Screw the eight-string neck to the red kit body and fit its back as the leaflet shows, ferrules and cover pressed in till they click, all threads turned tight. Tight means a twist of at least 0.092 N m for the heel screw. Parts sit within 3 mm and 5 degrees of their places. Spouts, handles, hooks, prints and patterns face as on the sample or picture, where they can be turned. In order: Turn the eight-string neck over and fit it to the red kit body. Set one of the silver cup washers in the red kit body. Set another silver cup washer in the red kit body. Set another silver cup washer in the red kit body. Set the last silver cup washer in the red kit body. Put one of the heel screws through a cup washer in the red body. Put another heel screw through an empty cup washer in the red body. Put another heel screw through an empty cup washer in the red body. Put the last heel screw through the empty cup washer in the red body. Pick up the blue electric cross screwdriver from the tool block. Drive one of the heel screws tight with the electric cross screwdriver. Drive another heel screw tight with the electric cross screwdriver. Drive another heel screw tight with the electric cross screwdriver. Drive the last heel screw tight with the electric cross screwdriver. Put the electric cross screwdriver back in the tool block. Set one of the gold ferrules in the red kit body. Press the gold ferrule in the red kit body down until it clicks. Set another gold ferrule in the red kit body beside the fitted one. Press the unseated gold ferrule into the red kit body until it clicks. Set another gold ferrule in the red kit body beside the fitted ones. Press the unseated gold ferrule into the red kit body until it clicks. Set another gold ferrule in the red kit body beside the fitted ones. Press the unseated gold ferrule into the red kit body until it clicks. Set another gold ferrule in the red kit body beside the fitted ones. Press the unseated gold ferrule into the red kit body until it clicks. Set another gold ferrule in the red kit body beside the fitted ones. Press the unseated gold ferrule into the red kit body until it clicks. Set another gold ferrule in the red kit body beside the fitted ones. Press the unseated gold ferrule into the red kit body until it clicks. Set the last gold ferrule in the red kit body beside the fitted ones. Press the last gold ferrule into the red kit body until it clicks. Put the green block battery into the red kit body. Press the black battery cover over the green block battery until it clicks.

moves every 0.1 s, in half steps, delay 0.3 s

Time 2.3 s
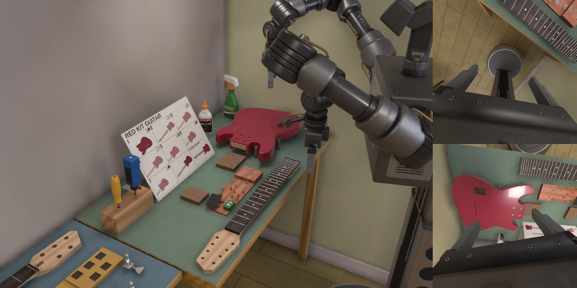C530 R554661651500600500478500402110e614576663 L571679523500600500521500598110e540579479

hold
R500496500 L500496500
R500486500e500486500 L500486500e500486500
R500472500e500472500 L500472500e500472500
R502458499e500460500 L500460500e500460500
R502450499e501454497 L502452499e503454496
R499446498e503452496 L502446499e504450494
R499456498e499458498 L502454499e501456497
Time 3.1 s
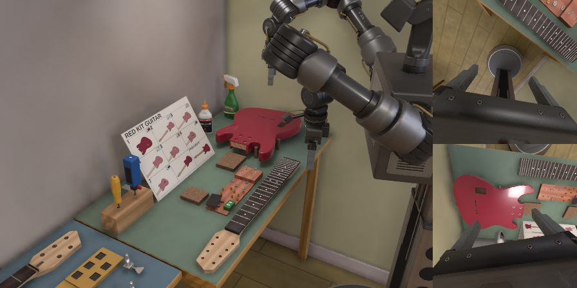C530 R554657651500600500478500402110e614573663 L571675524500600500521500598110e540576479

R500460500e500460500 L500458500e500458500
R500460500e500460500 L500460500e498460501
R500458500e500458500 L500460500e500458500
R500456500e500456500 L500458500e500458500
R502458499e500458500 L499458498e500458500
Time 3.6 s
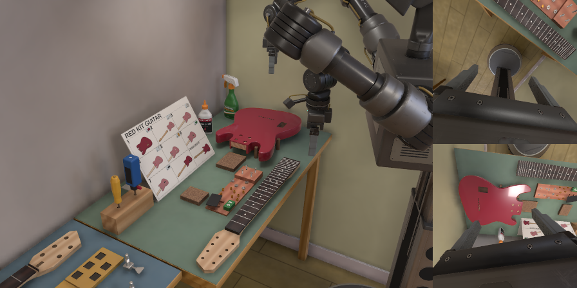C530 R554645651500600500478500402110e614562663 L571663523500600500521500598110e541564478

R502458499e500458500 L500458500e498458501
R500460500e500458500 L500460500e498458501
R500460500e498458501 L500460500e498460501
R500458500e498458501 L500458500e498458501
R500460500e499460503 L502460499e499460503
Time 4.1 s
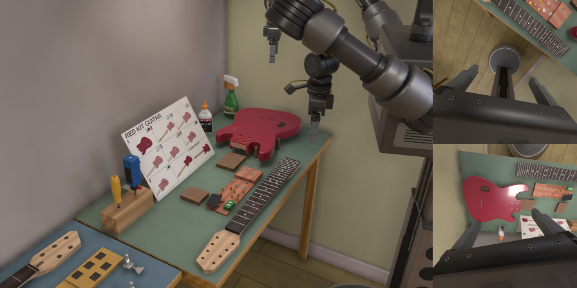C530 R555634651500600500478500402110e614551663 L571652523500600500521500598110e541553478

R500468500e497464504 L502468499e496464506
R500480500e497476504 L500482500e496478506
hold
R500500500
L499498498
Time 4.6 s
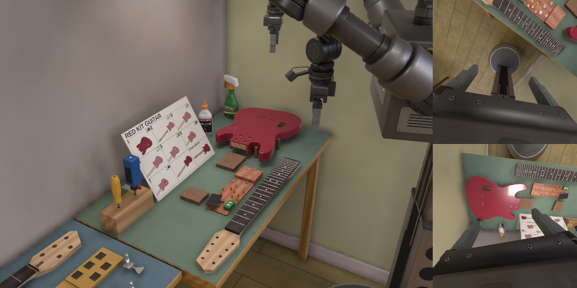C530 R555624651500600500478500402110e614540663 L571642523500600500521500598110e540543479

hold
hold
hold
B502500505
B507500513
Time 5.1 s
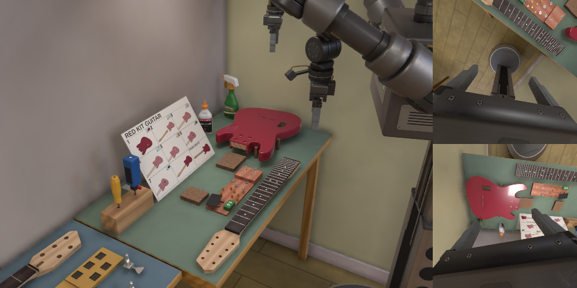C530 R554624651500600500478500402110e614539663 L571642523500600500521500598110e540541479

R497500499 B512500524
B517501534
R491502495 B522501544
R491500493 B527501552
B530502558
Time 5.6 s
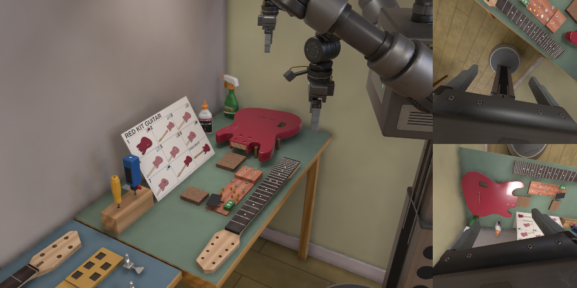C530 R546624647500600500483500401110e607539663 L568642521500600500516500599110e539541476

B533502566
L501500498 B536502571
L501500496 B538503575
B539503580
B540503580
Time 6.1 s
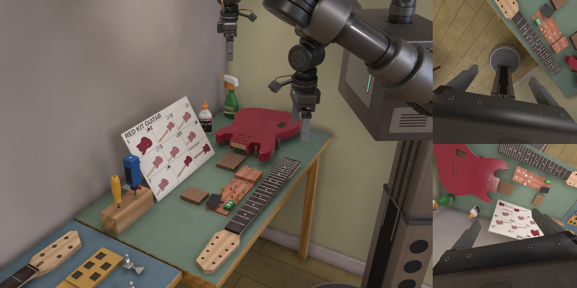C530 R505624623500600500505500400110e564539652 L555642504500600500495500600110e537541456

B541503580
R502498496 B540503579
B539503576
B537503573
R504498501 B534503567
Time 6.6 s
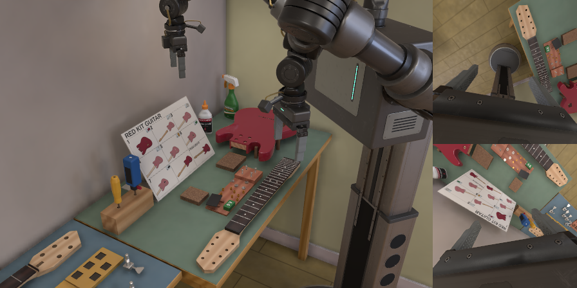C530 R461624577500600500534500406110e510539623 L544642478500600500465500594110e541541427

B531502560
B527502551
R504498506 B522502544
L502498505 B517501535
B513501525
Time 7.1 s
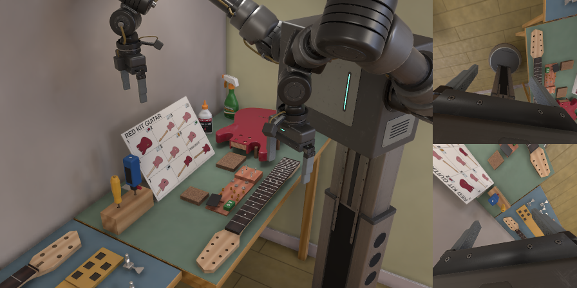C530 R435624528500600500557500418110e469539584 L540642454500600500443500582110e551541404

R503498508 B508501516
R501498507 B503501507
hold
hold
hold
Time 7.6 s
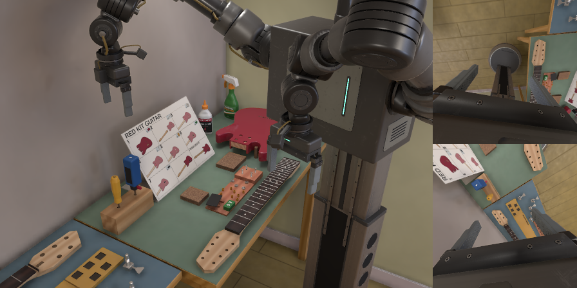C530 R429624508500600500565500424110e455539563 L541642444500600500435500576110e557541394

hold
L499500497
hold
hold
hold
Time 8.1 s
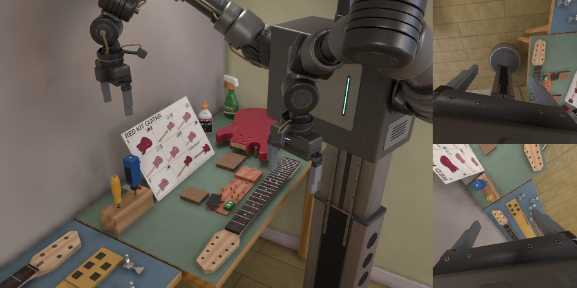C530 R429624508500600500565500424110e455539563 L541642445500600500435500576110e558541394

B500500500
hold
R497498505
R493498514499502502500
R488496525498504504500
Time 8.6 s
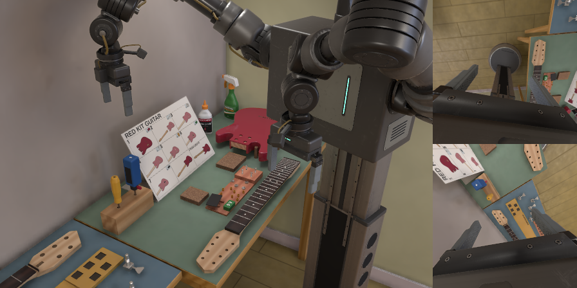C530 R429624508500600500565500424110e455539563 L541642445500600500435500576110e558541394

R485494535496504503500
R483494547496504504500e513500542
R481496556496504504500e517500551
R480498562496504504500e518506558
R480502568494506504500e518514567
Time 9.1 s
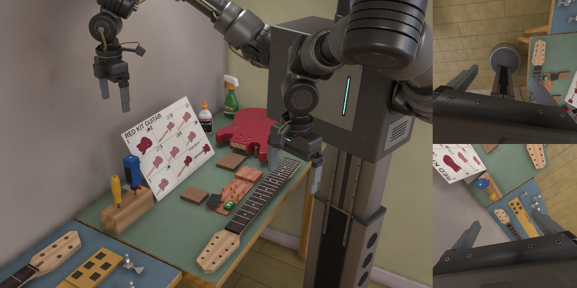C530 R426623514498600498563500423110e456540568 L541642445500600500435500576110e558541394

R482508572493506505500e520520572
R487516576491506504500e521526575
R493524577492504503500e522536578
R498534571490502502500e522546578
R505546563489500499500e521558575
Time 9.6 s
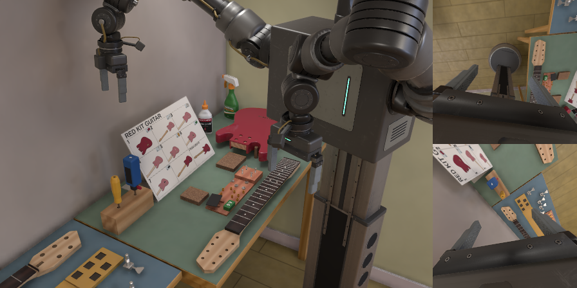C530 R421624531494600493560498420110e460542584 L541642445500600500435500576110e558541394

R510556552487498498500e518568572
R516564539486494497500e516578566
R523572521484490496500e512586557
R529580501484486496500e505594543
R533584478484480496500e497604530
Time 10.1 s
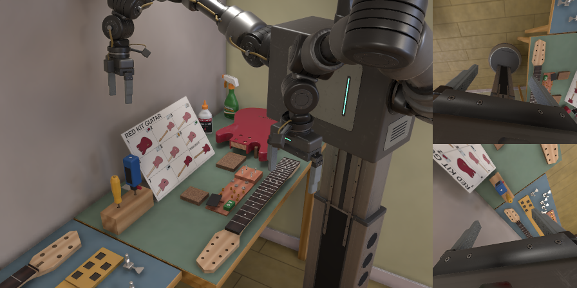C530 R422635548494598482559489420110e466556605 L541642445500600500435500576110e558541394

R537584456482476496500e490604515
R542578434481472497500e483604503
R547574414480466499500e478608485
R551564398481462502500e466604465
R555554389483460503500e465590454
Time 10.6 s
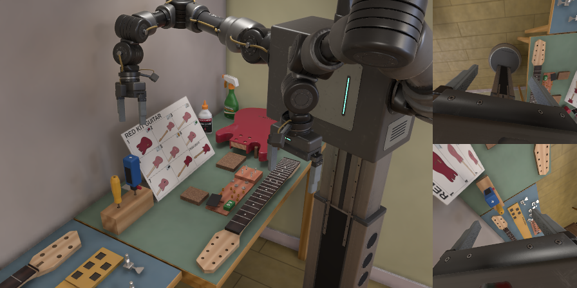C530 R430656544502594466571475434110e466581615 L541642445500600500435500576110e558541394

R558538379482456505500e459572439
R564526380485456504500e455558429
R567514384488456505500e454544421
R569506392489454508500e455532415
R569500402491454509500e458518414
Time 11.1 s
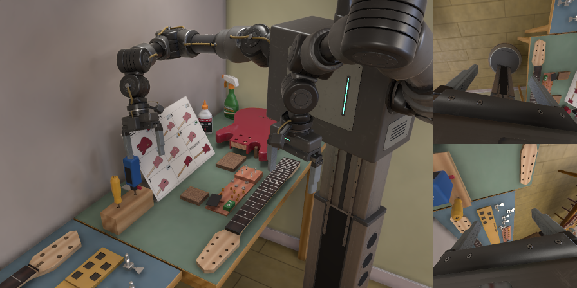C530 R444671516515588454590468469110e458606605 L541642445500600500435500576110e558541394

R568496413493456510500e459502412
R563492426495458511500e461488412
R559490440498458513500e465476413
R552490450500460513500e469468418
R545490460502464514500e475464425
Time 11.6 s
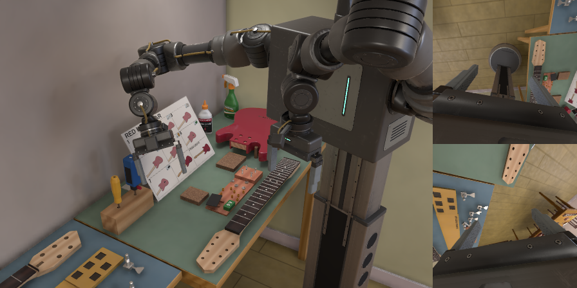C530 R462672489527586456596475510110e446613583 L541642445500600500434500576110e558541394

R537490469503466517500e479458425
R529492478505468518500e484454434
R522492487505470516500e488454438
R516492490505474516500e492454445
R512494495505478516500e494454450
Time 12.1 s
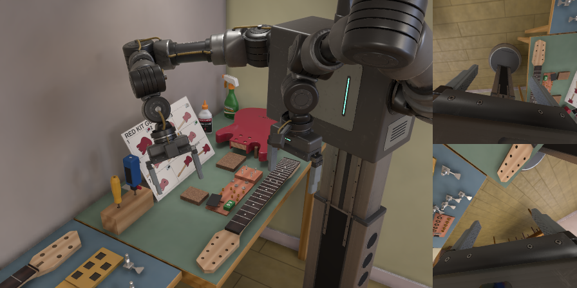C530 R473669478528590467590487542110e439604561 L541642445500600500435500576110e558541394

R505494498505480513500e496458462
R502494501505484512500e501464467
R500496500504488511500e500466473
R499498502504490511500
R499496502504492506500
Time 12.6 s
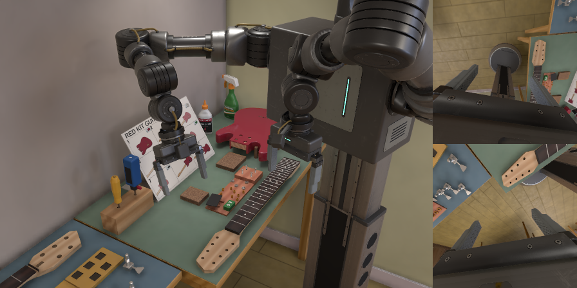C530 R477667476522595476580496560110e437593548 L541642445500600500435500576110e558541394

R499498502503494504500e500488491
hold
hold
hold
hold
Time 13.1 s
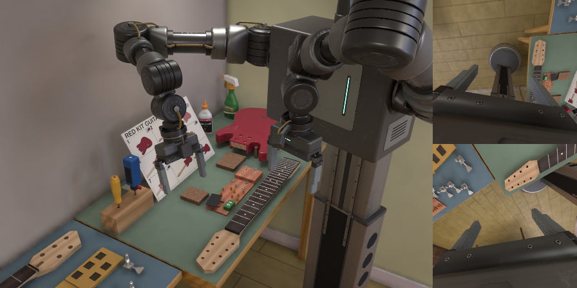C530 R476667477517597481575500566110e437587543 L541642445500600500435500576110e558541394

B500500495
B500500488
B500500478
B500500471
R500500504 B500500463
L498500504 B500500455
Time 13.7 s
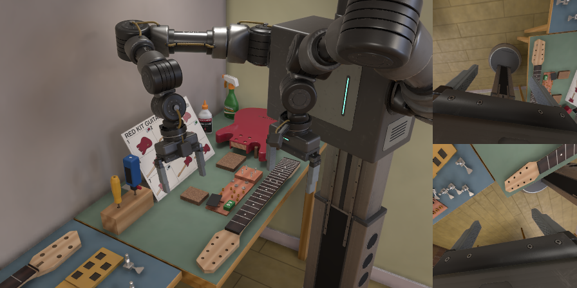C530 R476667479517597480577500564110e438586545 L540642446500600500436500577110e556541394

B500500448
B500500443
B500500437
R499500502500502500500 B500500431
B500500427
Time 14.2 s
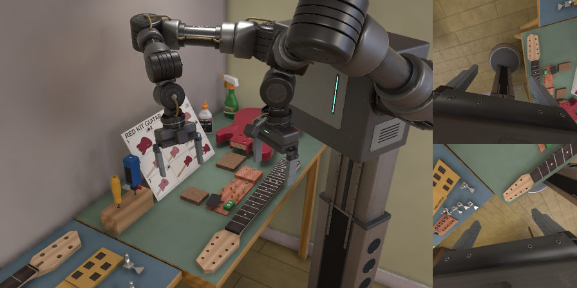C530 R472667498513597478586500551110e445586567 L530642455500600500449500586110e539541400

B500500424
B500500421
R502498500 B501500418
B501500417
B500500417
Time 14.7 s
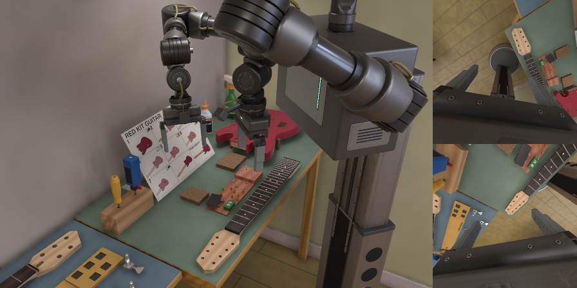C530 R473667529507597475597500525110e465587602 L517642472500600500474500597110e513541417

B500500416
B500500419
B500500420
B500500423
B500500428
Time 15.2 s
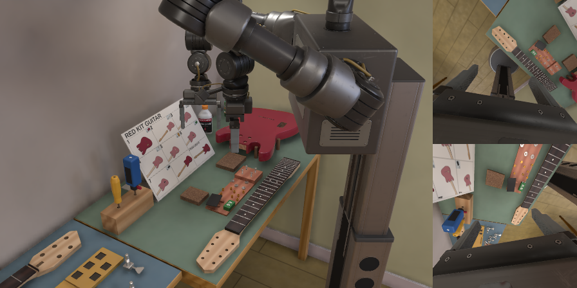C530 R485667564499597474600500494110e499586635 L509642495500600500505500600110e488541444

B500500432
B500500437
B501500442
B501500449
R499500498 B500500457
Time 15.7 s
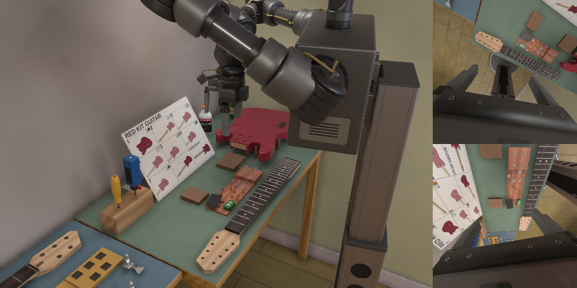C530 R504667589492597476594500467110e538586655 L509642517500600500532500595110e474541474

B500500464
B500500472
B500500480
R497500497 B500500488
R497500497500498500500 L499500499
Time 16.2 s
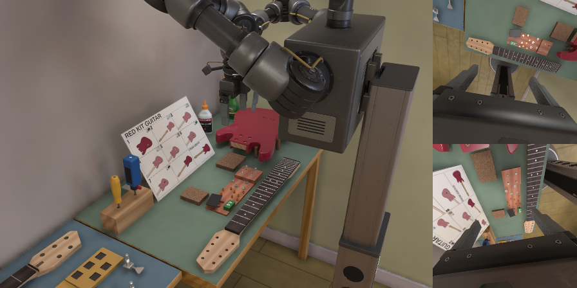C530 R519667602488597477587500451110e565586662 L511642531500600500548500588110e469541496

L497500497
hold
hold
hold
hold
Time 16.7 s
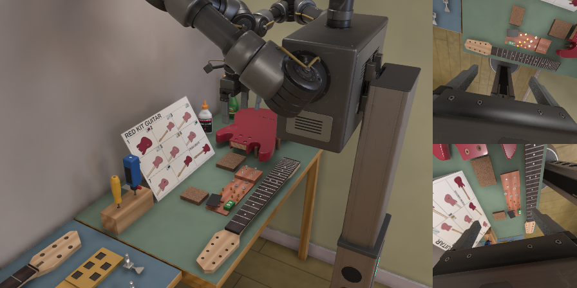C530 R521667604487597478586500449110e571587662 L512642533500600500551500586110e469541501

hold
hold
hold
L501500499
L508504500500496494500
L521508501501490484500
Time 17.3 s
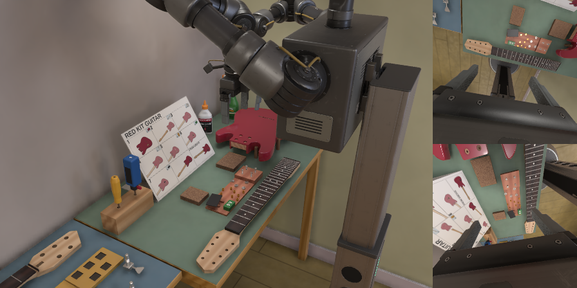C530 R521667604487597478586500450110e571587662 L512642533500600500551500586110e469541500

L534512503501484476500
L544514504503478469500
L554516506502472459500e456558473
L564512507500466452500
L568504511499458445500
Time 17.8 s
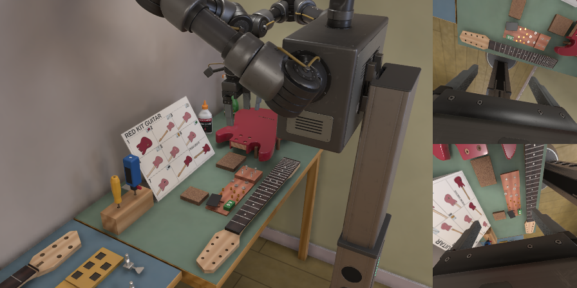C530 R521667604487597478586500449110e571587662 L516643533509600501545495589110e465545499

L571496517494452438500
L566486521492448432500e449612438
L558478524489446426500e455618426
L544470527485442422500e463622415
L525464531480440421500e476630411
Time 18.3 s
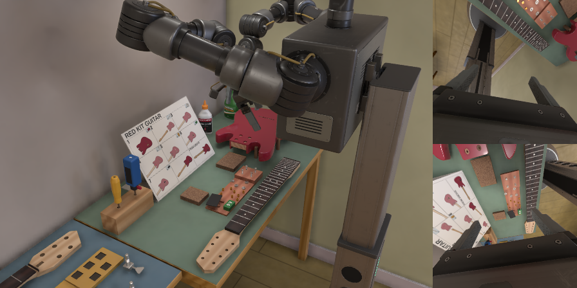C530 R521667604487597478586500449110e571587662 L532645536550586510507484599110e452566489

L504462533476438419500e489628398
L483466531473438417500e504628394
L462474527473438417500e517618387
L443484520472440418500
L428498510472442421500
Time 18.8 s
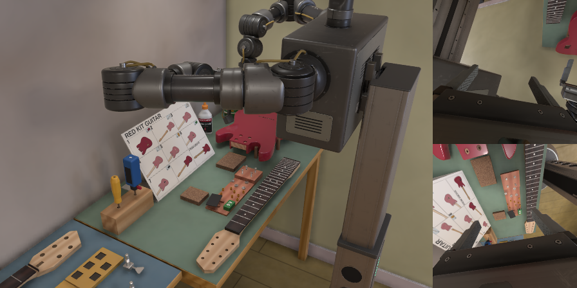C530 R521667604487597478586500449110e571586662 L541638543583542537453515587110e445597468

L415510500472444424500
L411522487475448429500
L412532477478452435500
L415538469480456441500
L422540462482460448500
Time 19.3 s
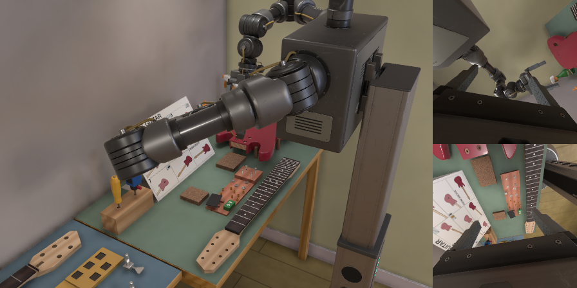C530 R521667604487597478586500449110e571586662 L526635547567499575448572547110e453623439

L431542459485464453500
L442540459487468462500
L453534462489474469500
L463526466492480477500
L475518477496486484500
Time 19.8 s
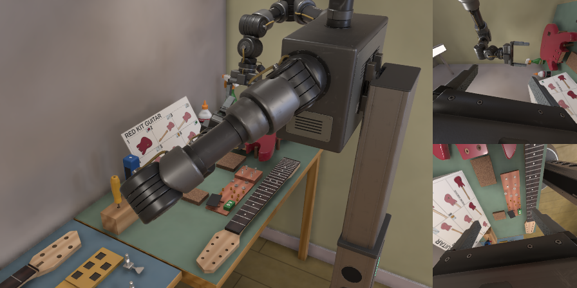C530 R521667604487597478586500450110e571586662 L505644539530489595481597517110e466630416

L486512486497492492500
hold
hold
hold
hold
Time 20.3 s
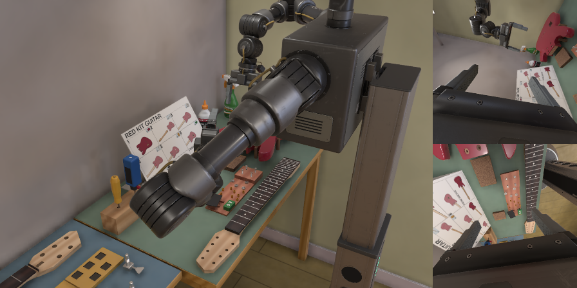C530 R521667604487597478586500449110e571586662 L496651531512491599498600509110e472630407

hold
R500506497
R499524490
R496548479501500499500
R496570467503500497500
R499590450e451578473
